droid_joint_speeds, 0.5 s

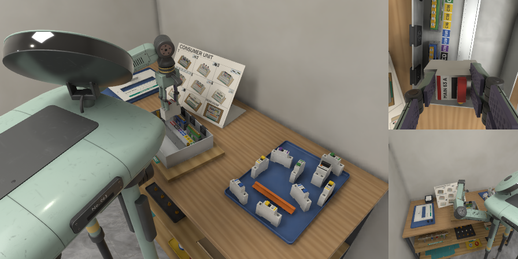R joints -76 109 62 111 61 107 67, 604 107 177, 0 0 -100, -94 35 -1, 44. Torso joints 569. Base. Camera -183 -508 829, 65 42 -63, 51 -86 -4

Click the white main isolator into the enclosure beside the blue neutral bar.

[-0.22, -0.08, 0.17, 0.13, 0.12, -0.16, 0.37, 0.71, 0.002, 0.000, 0.000, 0.000]
